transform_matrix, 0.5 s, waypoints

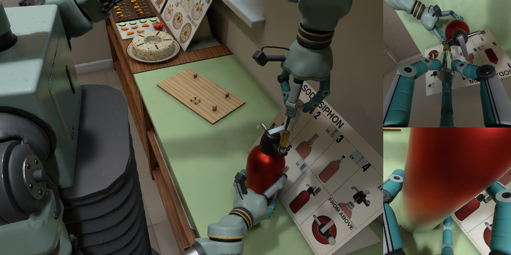R 548 2 100, 70 67 -24, 69 -72 0, 110, tips 0 -77 146, 48 30 148, -47 29 148. L 551 -18 406, 0 0 -100, -32 95 0, 23, tips 0 17 147, 17 -10 146, -18 -11 146. Base. Camera 243 -505 850, 13 71 -69, 98 -18 0
right matrix: 0.178 0.689 0.702 0.548 0.165 -0.725 0.669 0.002 0.970 -0.003 -0.243 0.100; gripper: 0.110; thumb: 0.000 -0.077 0.146; index: 0.048 0.030 0.148; middle: -0.047 0.029 0.148
left matrix: -0.947 -0.323 0.000 0.551 -0.323 0.947 0.002 -0.018 -0.001 0.002 -1.000 0.406; gripper: 0.023; thumb: 0.000 0.017 0.147; index: 0.017 -0.010 0.146; middle: -0.018 -0.011 0.146
base: 0.000 0.000 0.000

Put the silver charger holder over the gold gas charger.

right matrix: 0.172 0.690 0.703 0.547 0.165 -0.723 0.670 0.002 0.971 0.001 -0.239 0.101; gripper: 0.095; thumb: -0.001 -0.056 0.150; index: 0.049 0.016 0.148; middle: -0.045 0.015 0.147
left matrix: -0.946 -0.323 -0.001 0.546 -0.323 0.946 0.002 -0.016 0.001 0.002 -1.000 0.376; gripper: 0.008; thumb: 0.000 0.008 0.143; index: 0.007 -0.004 0.141; middle: -0.007 -0.004 0.141
